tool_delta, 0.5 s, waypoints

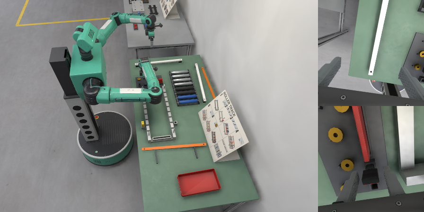R -78 1288 1251, 0 100 0, 15 0 -99, 46. L -39 1105 1549, 0 100 0, 18 0 -98, 110. Base. Camera 1350, 2 80 61, 100 -3 0

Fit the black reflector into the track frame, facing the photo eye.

R501499491500500500454 L500500500
